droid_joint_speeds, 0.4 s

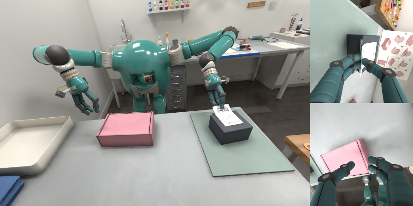R joints 135 76 -86 96 -66 80 -20, 563 -178 962, 13 25 -96, -33 -90 -28, 30, tips 0 -24 145, 12 23 146, -12 23 147. L joints 110 117 -82 139 -130 56 78, 521 381 902, 75 12 -65, 64 10 76, 0, tips 0 9 146, 12 -6 147, -12 -6 147. Torso joints 330. Base. Camera 1035 121 1293, -83 -6 -56, 0 100 -9

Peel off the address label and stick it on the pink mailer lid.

[0.00, 0.00, 0.00, 0.00, 0.00, 0.00, 0.00, 0.76, 0.000, 0.000, 0.000, 0.000, 0.000, 0.000, 0.000, 0.000, 0.000, 0.04, 0.02, 0.07, -0.01, 0.13, 0.03, -0.09, 1.00, 0.000, -0.015, -0.009, 0.000, 0.012, -0.006, 0.000, 0.010, -0.007, 0.000, 0.000, 0.000, 0.000]
